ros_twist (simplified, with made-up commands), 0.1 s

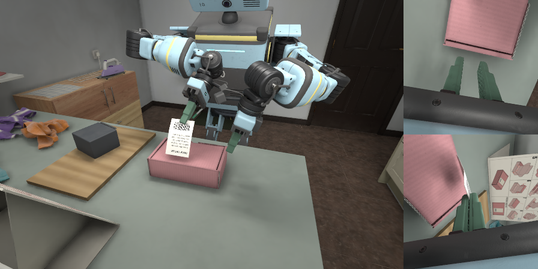R 573 -25 1029, 69 -22 -69, 71 4 70, 0. L 593 132 980, 2 -31 -95, -100 -6 0, 23. Base. Camera 1102 215 1305, -82 -28 -49, -32 95 -1

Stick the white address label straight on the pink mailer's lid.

right_twist: {linear: {x: 0.000, y: 0.002, z: -0.060}, angular: {x: 0.00, y: 0.00, z: 0.00}}
right_gripper: {position: 0.000}
left_twist: {linear: {x: 0.000, y: 0.000, z: 0.000}, angular: {x: 0.00, y: 0.00, z: 0.00}}
left_gripper: {position: 0.023}
cmd_vel: {linear: {x: 0.000, y: 0.000}, angular: {z: 0.00}}
